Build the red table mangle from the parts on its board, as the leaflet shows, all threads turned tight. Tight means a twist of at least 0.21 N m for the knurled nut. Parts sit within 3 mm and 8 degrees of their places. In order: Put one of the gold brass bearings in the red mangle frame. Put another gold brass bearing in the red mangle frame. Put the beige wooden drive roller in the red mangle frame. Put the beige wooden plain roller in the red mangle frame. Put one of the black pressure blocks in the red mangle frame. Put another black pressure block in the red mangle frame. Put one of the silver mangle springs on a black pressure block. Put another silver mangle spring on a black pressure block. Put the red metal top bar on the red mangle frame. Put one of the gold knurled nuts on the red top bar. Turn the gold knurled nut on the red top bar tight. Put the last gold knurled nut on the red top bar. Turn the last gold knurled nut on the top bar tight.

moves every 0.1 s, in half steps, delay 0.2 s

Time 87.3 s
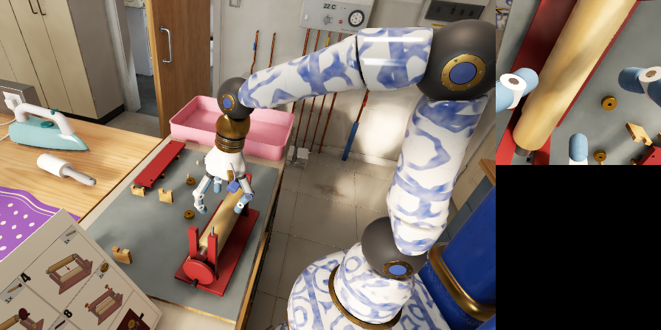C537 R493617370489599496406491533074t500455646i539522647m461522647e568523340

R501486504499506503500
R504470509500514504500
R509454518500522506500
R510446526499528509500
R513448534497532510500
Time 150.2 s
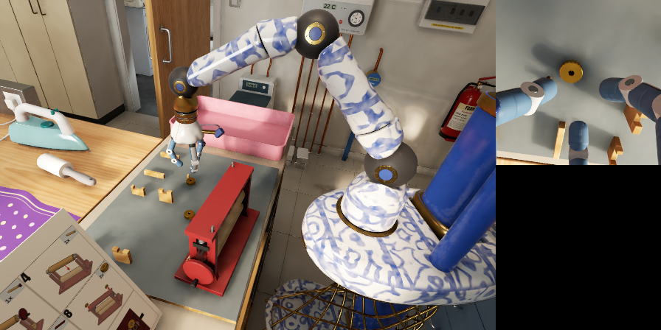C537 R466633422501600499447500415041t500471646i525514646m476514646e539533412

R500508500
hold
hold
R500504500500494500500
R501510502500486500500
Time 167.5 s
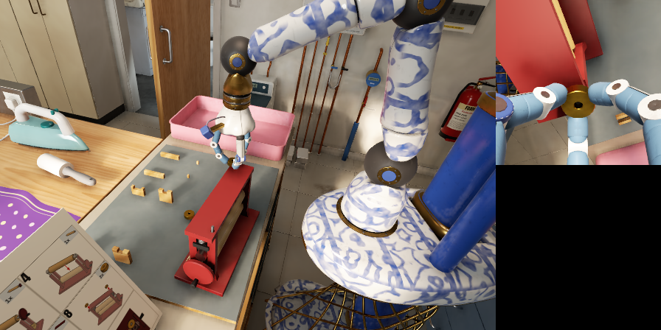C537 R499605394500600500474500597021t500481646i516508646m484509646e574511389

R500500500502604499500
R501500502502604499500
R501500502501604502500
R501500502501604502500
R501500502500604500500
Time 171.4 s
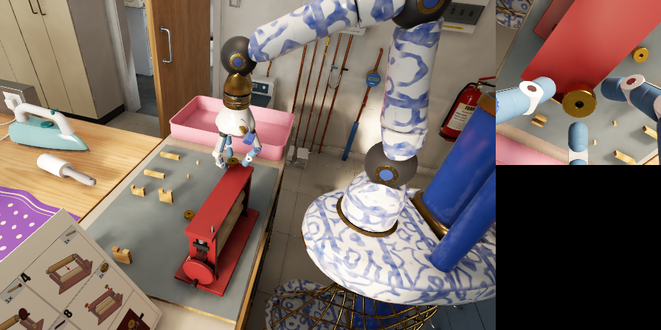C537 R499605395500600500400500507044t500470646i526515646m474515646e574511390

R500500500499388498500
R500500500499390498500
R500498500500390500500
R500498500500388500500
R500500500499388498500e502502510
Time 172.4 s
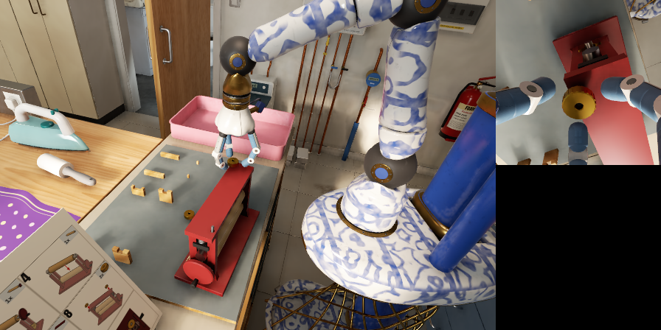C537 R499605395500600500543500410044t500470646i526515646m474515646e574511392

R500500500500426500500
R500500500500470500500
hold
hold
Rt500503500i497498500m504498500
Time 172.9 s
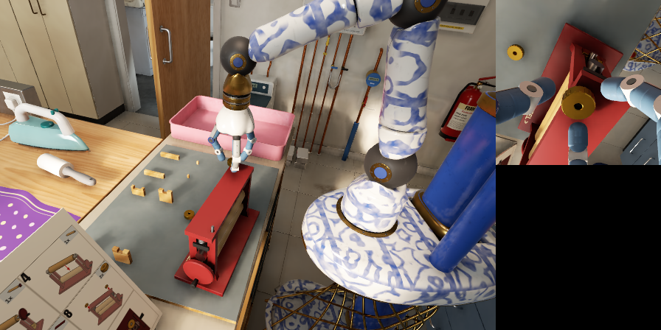C537 R499605394500600500593500464044t500470646i526515646m474515646e574511392

Rt500504500i496498500
Ri496498500m504498500
Rt500504500i496498500m504498500
Rt500504500i496498500m504498500
Rt500504500i496498500m504498500
Rt500504500i496497500m504498500
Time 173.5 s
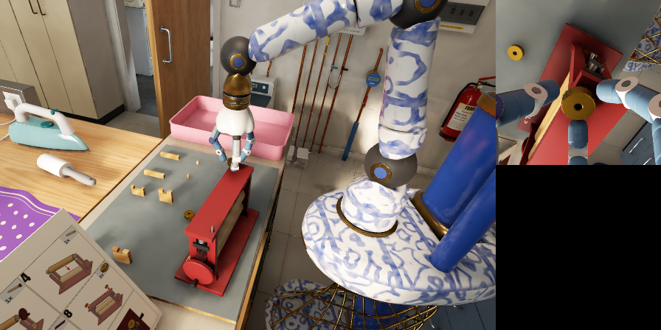C537 R499605395500600500593500463035t500474646i522513646m478512646e574511392

Rt500504500i496497500m504498500
Rt500504500i496497500m502499500
Rt500504501i501500500m499500500
Rt500501499i496498498m504498498
Rt500507496i489494494m512493494
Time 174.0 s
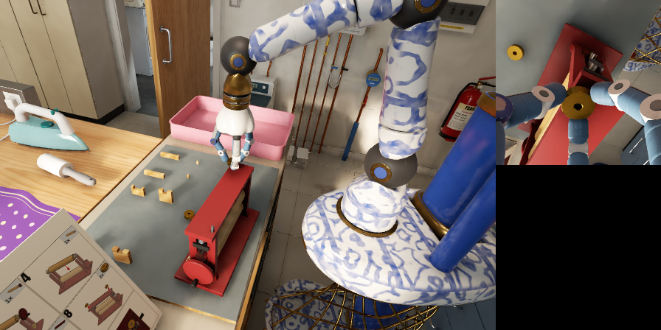C537 R499605395500600500593500463024t500481647i517510647m482510647e574511392

Rt500512493i482490490m519489490
Rt500514493i481489489m520489489
R500498500500516500500t500513494
R500500500500556500500
R500500500500590500500i481491490
R500500500500602500500m518488490
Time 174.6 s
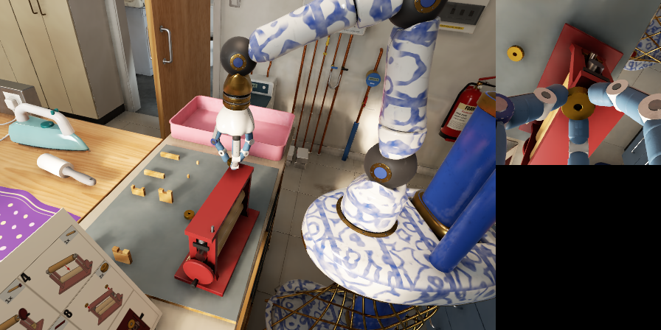C537 R499605395500600500591500459021t500482645i516508646m484510646e574511392

R500500500500604500500
R500500500502604499500
R500500500502604499500
R498500501501604502500
R498500501501604502500i480492490
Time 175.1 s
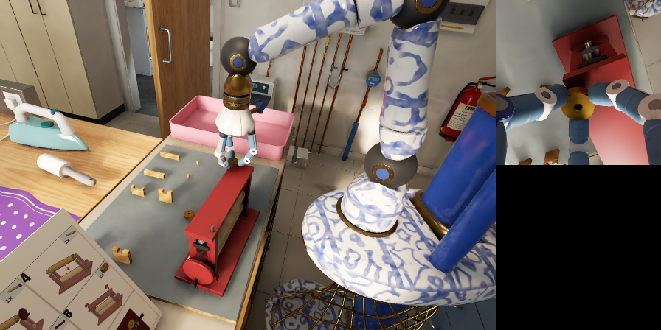C537 R499605394500600500523500403021t500482645i516508646m484510646e574511391

R498500501500604500500
R499500503500604500500
R499500503500604500500
R499500503500604500500
R499500503502604499500
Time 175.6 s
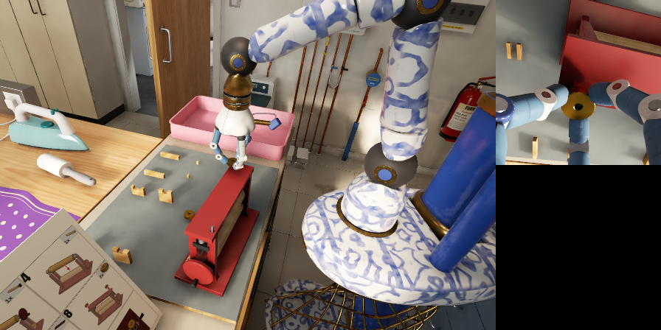C537 R499605394500600500433500426021t500482645i517509646m484510646e574511390

R499500503502604499500
R501500502500604500500
R501500502501604502500
R501500502501604502500
R501500502500604500500
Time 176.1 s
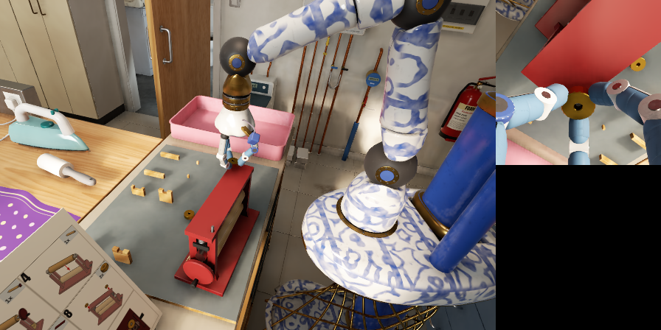C537 R499605394500600500401500514021t500482646i516509646m484510646e574511389

R501500504500604500500
R501500502502604499500i479493490
R501500502500604500500
R501500502500604500500
R503500501500604500500
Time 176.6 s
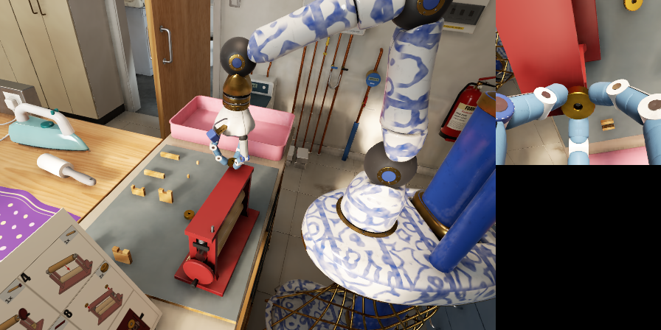C537 R499605394500600500456500590021t500482646i516509646m484510646e574511389

R503502501500602500500
R503500501500604500500
R503500501502604499500
R503502501502604499500
R502502499500604500500
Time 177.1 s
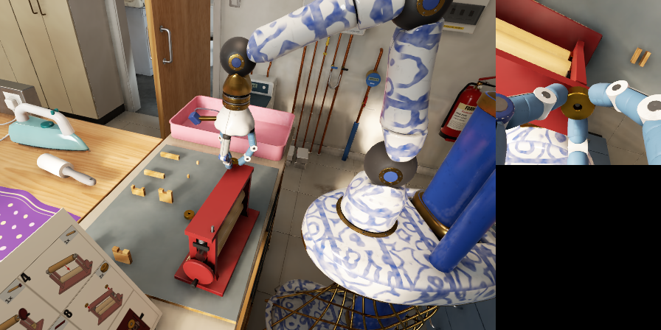C537 R499605394500600500550500587021t500482646i516509646m483509646e574511388

R502500499500604500500e500500506
R502500499500588500500
R502502499500548500500
R499500498500514500500i482492489
hold
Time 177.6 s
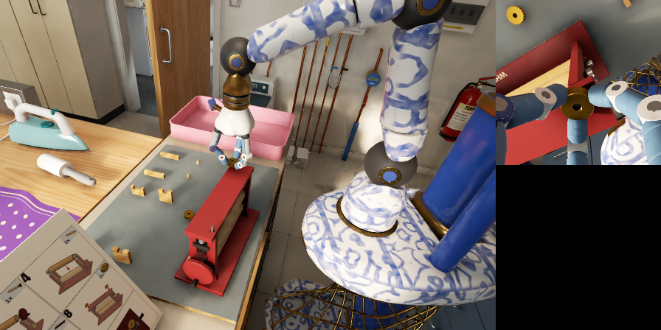C537 R499606395500600500599500512021t500482646i515509646m483509646e574511388

hold
Rt500508496i488495494m512493494
Rt500501499i498499499m502499499
Rt500499500i501500500m499500500
Rt500499500i501501500m499501500
Rt500498500i501501500m498501500
Rt500497500i501501500m498501500
Rt500492500i507504500m494504500
Rt500492501i510506500m493504500
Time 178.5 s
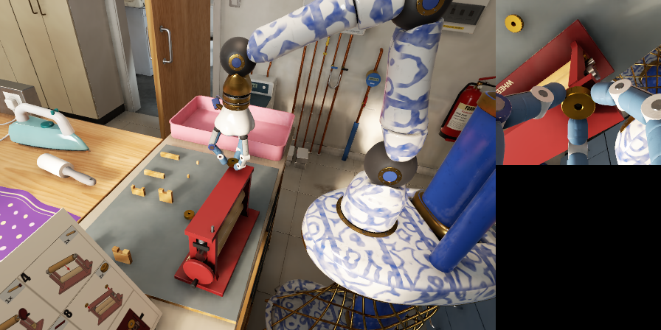C537 R499606394500600500600500506026t500479646i518510646m481510647e574511388

Ri507504500
Rm497502500
hold
Rt500499500
R501500502500482500500
R500500500500440500500
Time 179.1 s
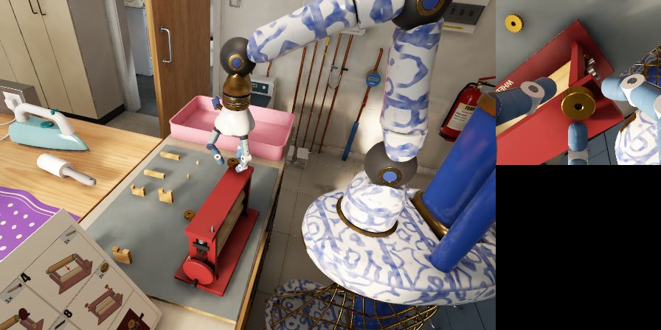C537 R499606394500600500600500506044t500471647i526515647m474515647e574511388

R500500500500404500500
R500500500500392500500
R501500502500390500500
R501500502499388498500
R500500500499388498500
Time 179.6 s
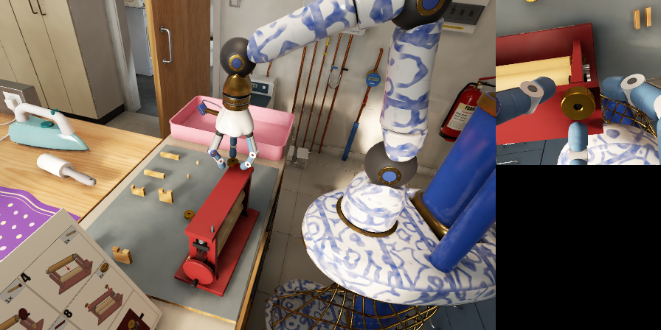C537 R499606394500600500579500562044t500470647i526515647m474515647e574511389

R499498498500388500500
R502498499498388501500
R503500501497390499500
R500500500499390498500
R498500501500388500500
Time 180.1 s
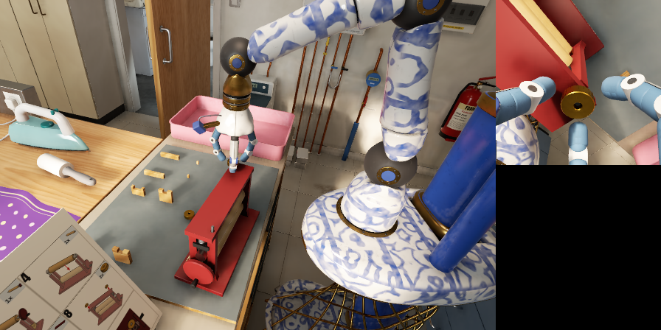C537 R499605394500600500486500599044t500470647i526515647m474515647e574511389

R500500500500388500500
R500500500500388500500
R500498500499390498500
R500498500499390498500
R500500500499388498500
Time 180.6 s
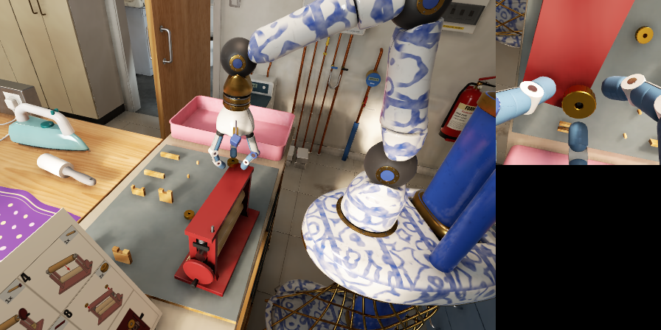C537 R499606394500600501407500537044t500470647i526515647m474515647e574511389

R500500500498388501500
R500500500498390501500e502500510
R500500500500390500500
R501500502500388500500
R500498500499388498500
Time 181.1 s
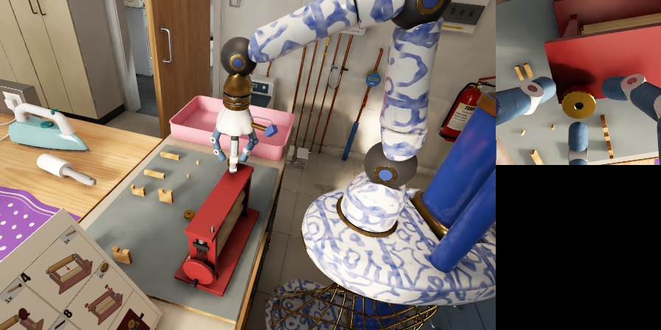C537 R499605394500600500421500439044t500470647i526515647m474515647e574511390

R500498500499388498500
R500500500500388500500
R500500500500388500500
R500500500500390500500
R500500500500390500500
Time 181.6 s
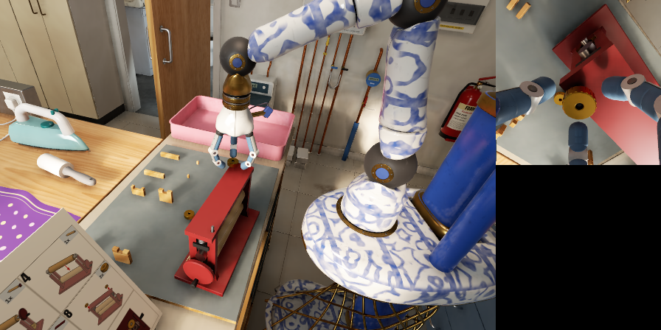C537 R499605395500600500513500401044t500470647i526515647m474515647e574511392

R500500500500388500500
R500498500499406498500
R500498500499450498500
R500500500500484500500
hold
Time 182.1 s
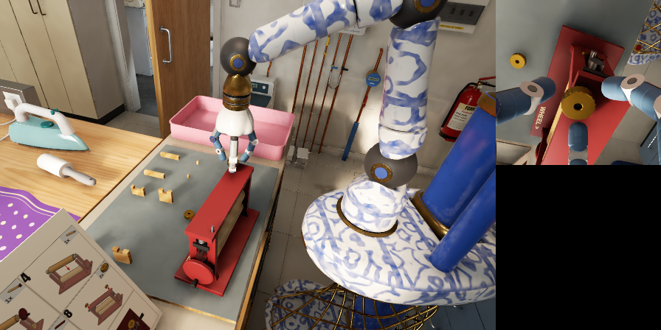C537 R499605394500600500590500457044t500470647i526515647m474515647e574511392

hold
Rt500505500i496498500m504498500
Rm505497500
Rt500505500i496498500
Rt500505500i496497500m505497500
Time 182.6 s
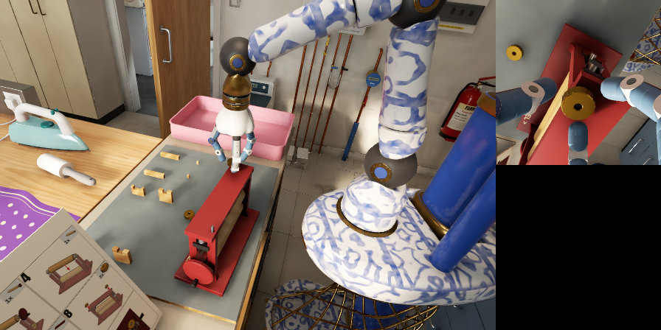C537 R499605395500600500593500463040t500473647i525514647m475514647e574511392

Rt500505500i496497500m505497500
Rt500505500i496497500m505497500
Rt500505500i496498500m505497500
Rt500501500i495498500m501500500
Ri495498500m500500499
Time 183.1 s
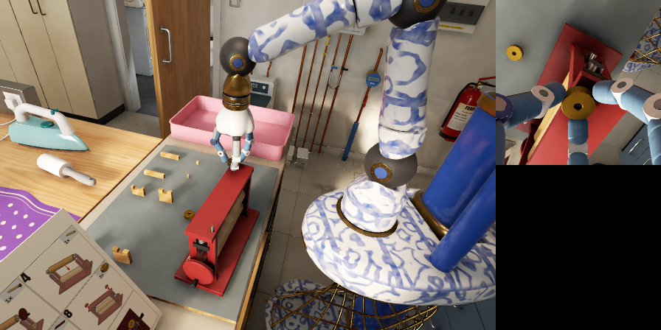C537 R499605394500600500593500463026t500480647i519511647m482510647e574511392

Ri498499500
Rt500508497i494497497m510494496
Rt500513495i489493494m516491493
R500500500500516500500t500513494i487492492m517491492
R500500500500556500500t500512495
R503502501500590500500i487493493m515491493
R503502501501602502500t500513494i484492492m516489492
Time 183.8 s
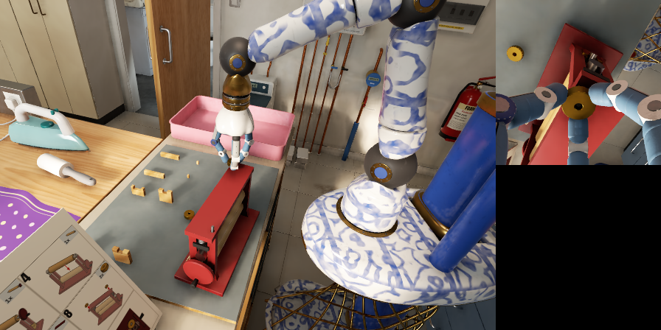C537 R499605394500600500591500459022t500481647i516509647m483510647e574511392

R502500499501604502500t500515493i483492491m517488490
R500500500500604500500t500516492i481491489m519487488
R500502500500604500500
R500500500500604500500i481490489m519488489
R500500500500604500500
